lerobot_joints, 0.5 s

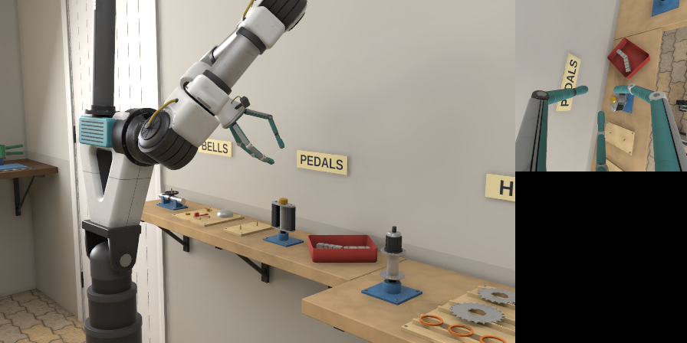R joints 150 24 -116 128 -85 89 121, 444 -134 263, 59 -38 -71, -62 34 -71, 60, tips 0 -36 199, 31 18 200, -32 18 199. Torso joints 312. Camera -689 -1216 469, 70 70 -16, 71 -71 0
{"j1.pos": 150.3, "j2.pos": 24.5, "j3.pos": -115.7, "j4.pos": 128.4, "j5.pos": -85.5, "j6.pos": 88.6, "j7.pos": 120.9, "grip.pos": 34, "thumb_x.pos": 0.0, "thumb_y.pos": -36.3, "thumb_z.pos": 199.3, "index_x.pos": 31.0, "index_y.pos": 17.8, "index_z.pos": 199.5, "middle_x.pos": -31.7, "middle_y.pos": 18.4, "middle_z.pos": 199.3, "t1.pos": 312.5}

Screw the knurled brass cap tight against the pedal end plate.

{"j1.pos": 150.1, "j2.pos": 24.2, "j3.pos": -115.8, "j4.pos": 128.4, "j5.pos": -85.6, "j6.pos": 88.5, "j7.pos": 121.2, "grip.pos": 34, "thumb_x.pos": 0.0, "thumb_y.pos": -36.0, "thumb_z.pos": 199.2, "index_x.pos": 30.6, "index_y.pos": 17.2, "index_z.pos": 199.8, "middle_x.pos": -31.8, "middle_y.pos": 18.4, "middle_z.pos": 199.2, "t1.pos": 312.4}
